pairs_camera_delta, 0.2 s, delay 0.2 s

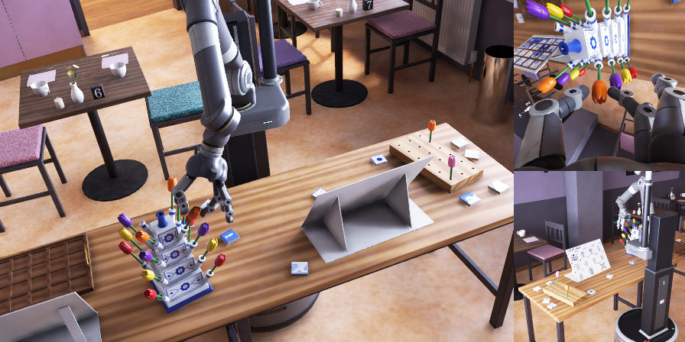R -172 106 1462, -28 88 38, 90 11 41, 32, tips 0 -30 176, 30 97 175, 0 25 179, -30 96 176. Base. Camera 1296, -10 -79 -60

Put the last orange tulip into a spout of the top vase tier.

position x=+25 y=-30 z=-20 grip=+14 thumb thumb_x=+0 thumb_y=-6 thumb_z=+0 index index_x=+0 index_y=+26 index_z=-17 middle middle_x=+0 middle_y=+10 middle_z=-1 ring ring_x=+0 ring_y=+24 ring_z=-16 | base forward=+0 left=+0 turn_left=+0.0
